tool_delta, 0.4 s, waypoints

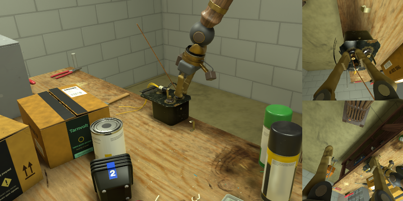R 368 89 1036, 0 100 0, -37 0 -93, 100. L 79 365 851, -28 94 21, -58 1 -82, 15. Camera 468, -3 42 91, 100 6 0

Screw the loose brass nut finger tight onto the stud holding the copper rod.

R500501500500500500500 L499504499508499522492
